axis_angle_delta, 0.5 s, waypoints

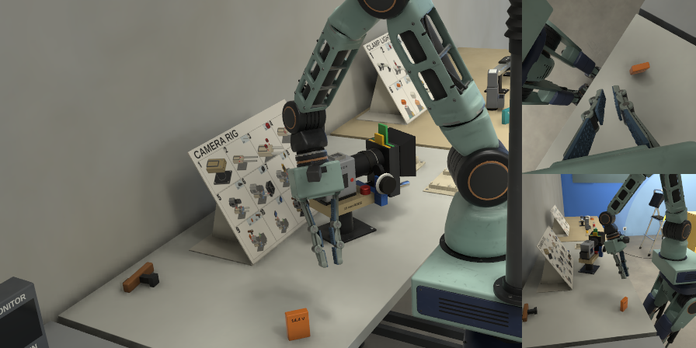R 312 67 136, -27 25 -93, 69 73 0, 18. Base. Camera -367 1241 870, 53 -76 -38, -84 -54 -10

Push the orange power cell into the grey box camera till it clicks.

position: -0.1 0.0 0.0
base: 3.6 5.6 -0.1
